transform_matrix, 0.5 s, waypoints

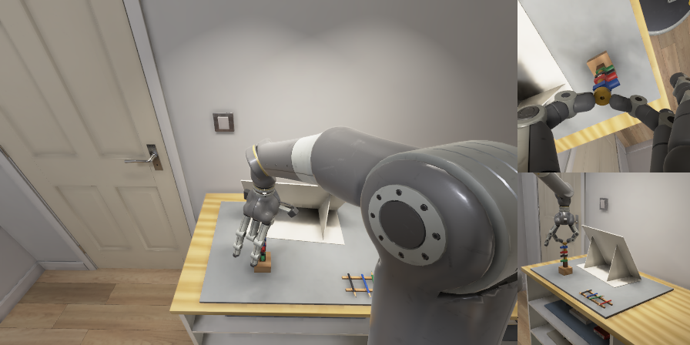R 475 228 1002, -2 1 -100, -92 38 2, 18, tips 0 -23 158, 30 100 174, 0 18 160, -30 101 174. Base. Camera 26 170 1574, 80 12 -59, 15 -99 0
matrix: -0.380 -0.925 -0.017 0.475 -0.925 0.380 0.006 0.228 0.001 0.018 -1.000 1.002; gripper: 0.018; thumb: 0.000 -0.023 0.158; index: 0.030 0.100 0.174; middle: 0.000 0.018 0.160; ring: -0.030 0.101 0.174
base: 0.000 0.000 0.000

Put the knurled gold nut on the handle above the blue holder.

matrix: -0.763 -0.646 -0.013 0.476 -0.646 0.763 0.013 0.228 0.001 0.018 -1.000 1.002; gripper: 0.003; thumb: 0.000 -0.017 0.155; index: 0.030 0.097 0.176; middle: 0.000 0.010 0.157; ring: -0.030 0.097 0.175
base: 0.000 0.000 0.001
